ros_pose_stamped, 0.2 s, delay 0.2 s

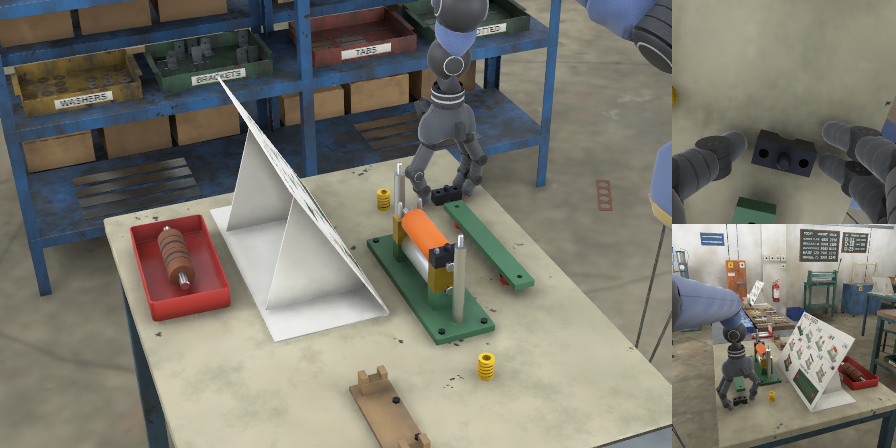R 462 -392 23, 1 0 -100, -100 -3 -1, 65, tips 0 -44 177, 15 43 178, -15 43 178. Base. Camera 1438 1013 1034, -39 -75 -54, -87 48 -3
pose: {position: {x: 0.4622, y: -0.3918, z: 0.0230}, orientation: {x: -0.719, y: 0.695, z: -0.004, w: 0.002}}
gripper: {position: 0.0645}
thumb: {thumb_x: 0.0000, thumb_y: -0.0442, thumb_z: 0.1765}
index: {index_x: 0.0152, index_y: 0.0429, index_z: 0.1785}
middle: {middle_x: -0.0152, middle_y: 0.0427, middle_z: 0.1780}
base: {forward: 0.0000, left: 0.0000, turn_left: 0.000}

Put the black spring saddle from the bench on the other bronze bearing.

pose: {position: {x: 0.4622, y: -0.3916, z: 0.0229}, orientation: {x: -0.719, y: 0.695, z: -0.004, w: 0.002}}
gripper: {position: 0.0379}
thumb: {thumb_x: 0.0000, thumb_y: -0.0298, thumb_z: 0.1766}
index: {index_x: 0.0152, index_y: 0.0279, index_z: 0.1785}
middle: {middle_x: -0.0152, middle_y: 0.0286, middle_z: 0.1781}
base: {forward: 0.0001, left: 0.0000, turn_left: 0.000}
